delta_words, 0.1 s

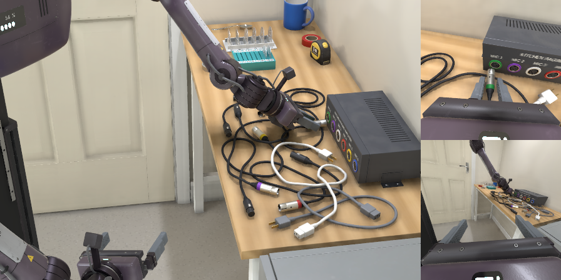R -149 881 998, 28 15 95, 94 -22 -25, 110. L 260 970 1553, 79 57 21, 26 0 -97, 27. Camera 992, 0 55 84, 100 0 0

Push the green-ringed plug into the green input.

R right 0 tipaway 0 L right 0 close 27
